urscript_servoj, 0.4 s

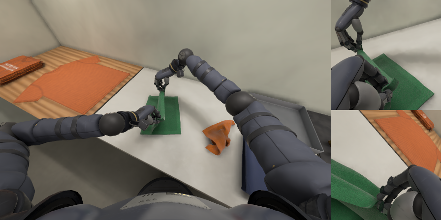R joints 72 10 -60 56 89 -72 -48, 637 21 129, 0 6 -100, 11 99 6, 0, tips 17 42 123, 24 56 126, 5 57 126, -13 50 122, -28 52 110. L joints 61 52 -81 140 25 -58 86, 408 34 126, 6 -45 -89, -94 28 -20, 0, tips 15 -46 121, 17 -60 126, 3 -56 124, -13 -51 122, -28 -54 109. Torso joints 662. Base. Head 0 52. Camera 126 -1 567, 62 0 -78, 0 -100 0
servoj([1.2573, 0.1826, -1.0453, 0.9689, 1.5607, -1.2647, -0.8417]) # right
rq_move(255) # right
set_thumb([0.017, 0.042, 0.123]) # right
set_index([0.024, 0.056, 0.126]) # right
set_middle([0.005, 0.057, 0.126]) # right
set_ring([-0.013, 0.050, 0.122]) # right
set_little([-0.028, 0.052, 0.110]) # right
servoj([1.0633, 0.9013, -1.4202, 2.4428, 0.4375, -1.0193, 1.5069]) # left
rq_move(255) # left
set_thumb([0.015, -0.046, 0.121]) # left
set_index([0.017, -0.060, 0.126]) # left
set_middle([0.003, -0.056, 0.124]) # left
set_ring([-0.013, -0.051, 0.122]) # left
set_little([-0.028, -0.054, 0.109]) # left
set_torso([0.662])
set_base([0.000, 0.000, 0.0000])
set_head([0.0000, 0.9007])

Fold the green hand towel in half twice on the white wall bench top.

servoj([1.2105, 0.2389, -1.0310, 0.9900, 1.5663, -1.2620, -0.8953]) # right
set_thumb([0.020, 0.074, 0.106]) # right
set_index([0.020, 0.037, 0.117]) # right
set_middle([0.005, 0.046, 0.121]) # right
set_ring([-0.012, 0.050, 0.122]) # right
set_little([-0.027, 0.053, 0.110]) # right
servoj([1.0763, 0.7286, -1.4672, 2.3840, 0.4100, -1.1991, 1.4888]) # left
set_thumb([0.019, -0.070, 0.108]) # left
set_index([0.019, -0.038, 0.117]) # left
set_middle([0.004, -0.048, 0.120]) # left
set_base([0.000, 0.000, -0.0003])
